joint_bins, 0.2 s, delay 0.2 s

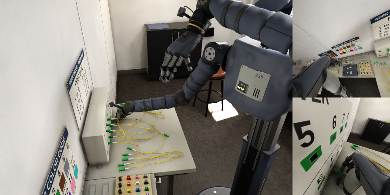R joints 11 24 23 64 -24 -63 107, 451 -663 907, 39 -20 -90, -45 -89 0, 0, tips 18 36 106, 19 56 108, 6 44 64, -10 41 57, -22 41 52. L joints 129 5 -83 93 92 -97 88, 434 -86 1471, 0 0 -100, -100 0 0, 96, tips 15 12 123, 21 -106 124, 4 -106 125, -13 -107 122, -28 -104 102. Torso joints 911. Base. Camera 863 419 1787, -44 -73 -53, -84 54 -5

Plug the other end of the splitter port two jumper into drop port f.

115 126 129 156 129 112 122 0 128 129 128 128 127 128 128 128 127 128 128 128 128 128 128 128 128 128 128 128 128 128 255 128 128 128 128 128 128 128 128 128 128 128 128 128 128 128 128 128 128 128
